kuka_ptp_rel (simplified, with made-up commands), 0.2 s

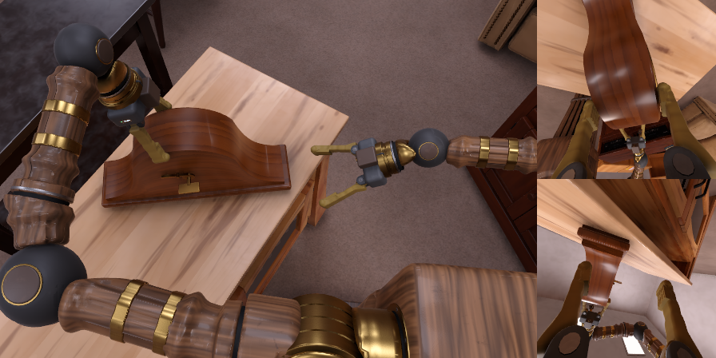R joints 75 5 79 84 123 21 -60, 390 226 882, -14 88 -45, -97 -21 -10, 100. L joints -40 93 -128 91 -74 -98 -75, 384 524 1022, 5 -23 -97, 99 17 1, 90. Torso joints 377. Camera 13 283 1648, 43 6 -90, 10 -99 -2

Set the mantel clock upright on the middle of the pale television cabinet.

R: PTP_REL {A1 -3.75, A2 -2.65, A3 1.32, A4 -3.78, A5 0.87, A6 -3.26, A7 0.32}
L: PTP_REL {A1 -0.58, A2 1.34, A3 -0.34, A4 -1.10, A5 1.13, A6 -0.64, A7 -5.23}
L: GRIP(79.9)
